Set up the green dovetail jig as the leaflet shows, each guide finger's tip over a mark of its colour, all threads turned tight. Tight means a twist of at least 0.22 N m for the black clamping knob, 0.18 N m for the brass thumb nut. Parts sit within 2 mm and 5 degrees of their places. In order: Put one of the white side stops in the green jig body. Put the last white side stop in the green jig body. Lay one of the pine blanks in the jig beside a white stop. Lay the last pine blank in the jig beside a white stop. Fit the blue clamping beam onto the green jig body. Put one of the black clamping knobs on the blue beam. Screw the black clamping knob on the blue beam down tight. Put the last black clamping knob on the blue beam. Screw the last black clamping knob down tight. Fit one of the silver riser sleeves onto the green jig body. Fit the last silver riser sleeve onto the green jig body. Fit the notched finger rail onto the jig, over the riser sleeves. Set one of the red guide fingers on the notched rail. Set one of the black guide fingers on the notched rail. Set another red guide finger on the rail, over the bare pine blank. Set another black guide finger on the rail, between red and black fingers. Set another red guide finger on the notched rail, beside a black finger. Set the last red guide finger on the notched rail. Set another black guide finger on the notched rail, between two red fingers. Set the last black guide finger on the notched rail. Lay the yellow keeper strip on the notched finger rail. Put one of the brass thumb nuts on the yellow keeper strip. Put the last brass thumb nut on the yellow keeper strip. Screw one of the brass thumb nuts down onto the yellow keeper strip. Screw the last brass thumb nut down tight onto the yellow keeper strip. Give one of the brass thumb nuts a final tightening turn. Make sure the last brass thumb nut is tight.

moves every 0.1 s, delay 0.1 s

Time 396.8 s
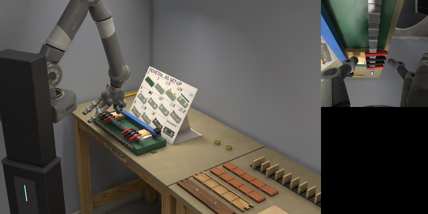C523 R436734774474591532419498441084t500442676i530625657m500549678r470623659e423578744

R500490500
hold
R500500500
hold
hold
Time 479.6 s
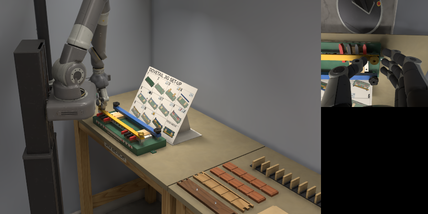C523 R423730794500600500435500576039t500468676i530530678m500530678r470530678e435574750

R500500500500448500500
R501500499500448500500
R500500500500448500500
R500500500500448500500
R500501500500448500500
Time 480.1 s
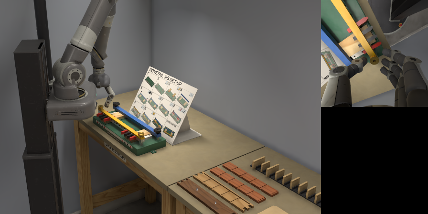C523 R423730794500600500401500484039t500468676i530530678m500530678r470530678e445577747

R500504500500448500500
R500504500500458500500
R500502500500480500500
hold
R500500499500500500500
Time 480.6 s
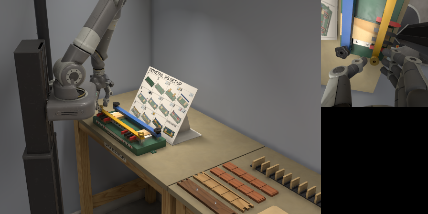C523 R423732794500600500434500425039t500468676i530530678m500530678r470530678e452581747

R500500500
R500500500
Rt500505500i500496500m500493500r500495500
Rm500490500
Rt500505500i500496500m500496500r500495500
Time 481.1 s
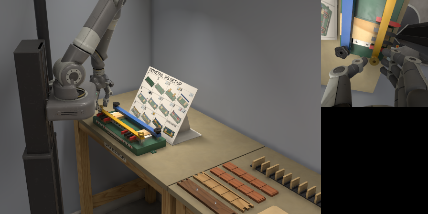C523 R423732794500600500434500425034t500470676i530528678m500527678r470528678e453581747

Rt500505500i500496500m500496500r500495500
Rt500505500i500496500r500495500
Ri500496500
Rt500504499i500499500r500499500
Rt500512495i500496499m500494498r500496498
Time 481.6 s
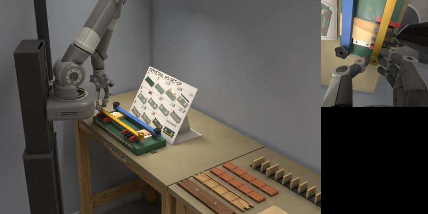C523 R423732794500600500434500425025t500474676i530522678m500523678r470521678e452581747

R500500500500510500500t500519492i500493497m500490496r500492497
R500500499500530500500t500516494i500494498m500491497r500494498
R499499499500545499500m500489497r500496499
R498499498500551499500t500512496r500499500
R498499498500553500500t500511496m500489497
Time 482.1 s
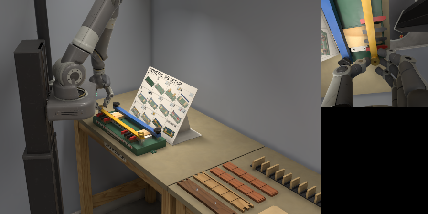C523 R424732794500600500406500466023t500478675i530516675m500524678r470514676e449579748

R498499499500553500500t500510497i500501501r500501501
R498499499500553500500t500509497i500502501m500491498r500502501
R498499500500553500500
R499500500500553500500t500508497i500502500m500492498r500502500
R499500500500553500500t500507498m500493498
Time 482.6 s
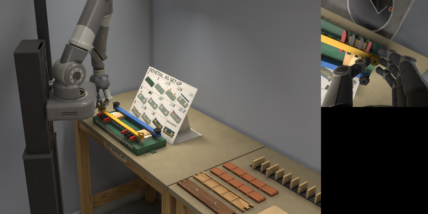C523 R424732794500600499422500562023t500477676i530517676m500523678r470516676e440576750

R499499500500553500500t500506498i500502500r500502500
R499499500500553500500
R499500500500553500500t500507498m500492498
R499500500500552499500t500508497i500499500r500499500
R500499500500552499500
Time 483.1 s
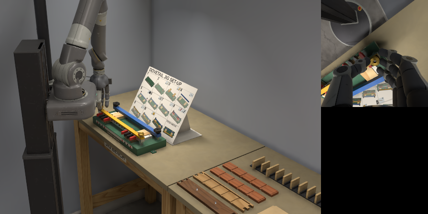C523 R423732794500600500512500599023t500477676i530519676m500523678r470518676e431573752

R500499500500552500500t500509497m500491497r500498500
R500500500500552500500
R500500500500552500500
R500499500500552500500e489499502
R501499500500552500500t500507498r500501500
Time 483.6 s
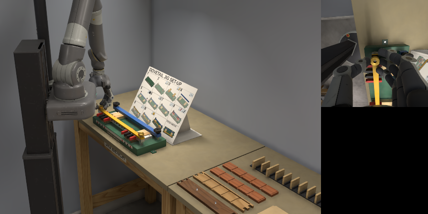C523 R423732794500600500591500542023t500477675i530518676m500524678r470516676e422572754

R501500500500552500500
R500500500500552500500t500507498
R500499500500552500500t500506498m500492498
R500499499500552500500i500501501
R500500499500552500500
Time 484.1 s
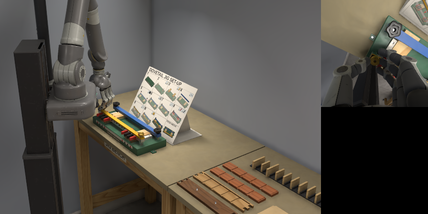C523 R423732794499600500583501445023t500477676i530518676m500523678r470517676e415572756

R500500499500552500500
R500499499500552500500
R500500499499552500500
R500500499499544500500
R500499499500522499500m500493498r500501501
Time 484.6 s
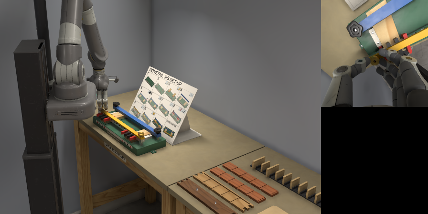C523 R423732794499600500498500400023t500476676i530519677m500523678r470517676e406572758

R500499499500506499500t500506499
R500500499500500500500
R500500499t500505498
Ri500501500m500495498
Rt500503499m500497499
Rt500501500i500499500m500499500
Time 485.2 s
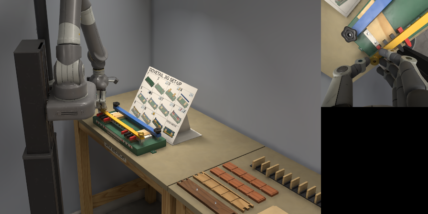C523 R423732794500600500487500401024t500476676i530520677m500523678r470518677e404572758

Rt500499500i500501500m500501500r500501500
Rt500498500i500503500m500503500r500503500
Rt500497500i500504500m500504500r500505500
Rt500494500i500507500m500506500r500508500
Rt500493500i500507501r500509501
Rt500495500i500506501
Rt500498499
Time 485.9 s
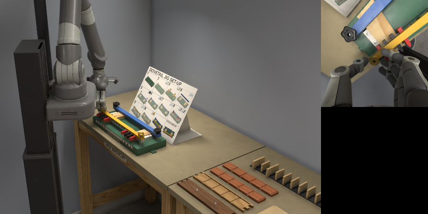C523 R423732794500600500487500401036t500469677i530526677m500529678r470526678e404572758

Rr500502500
R500499500500492500500
R500497500500471500500
R500495500500454500500
R500497500500449500500
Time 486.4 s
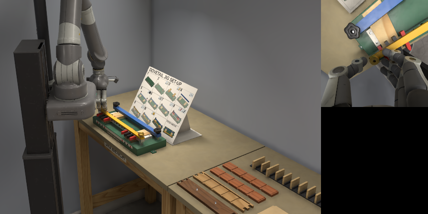C523 R423731794500600500508500400039t500468676i530529678m500530678r470530678e405572758

R500500500500448500500
R500500500500448500500
R500500500500448500500e519499495
R500500499500448500500
R501500499500448501500
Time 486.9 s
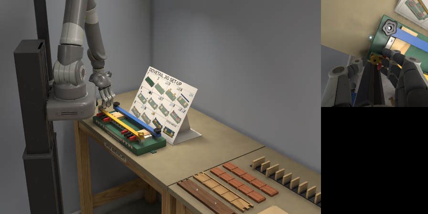C523 R423731794500600500589500454039t500468676i530529678m500530678r470530678e414571755

R500499500500449501500
R500500500500449500500
R500500500500448500500
R500500500500448500500
R500500500500448500500
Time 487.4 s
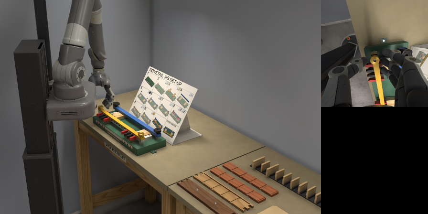C523 R423730794500600500586500551039t500468676i530529678m500530678r470530678e422571753

R500500499500448500500
R500500500500448500500
R500500500499448500500
R500500500500449500500
R500500500500449500500
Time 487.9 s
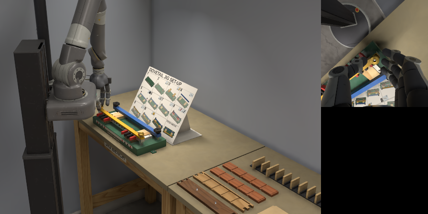C523 R423730794500600500502500600039t500468676i530529678m500530678r470530678e430573751

R500500499500448500500
R500500500500448500500
R500500500500448500500
R500500500500448500500
R500500499500448500500
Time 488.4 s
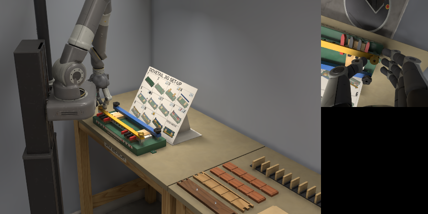C523 R423731794500600500416500554039t500468676i530529678m500530678r470530678e439575749

R500500500500448500500
R500500500500448500500
R500501500500448500500
R500503500500448500500
R500504500500457500500
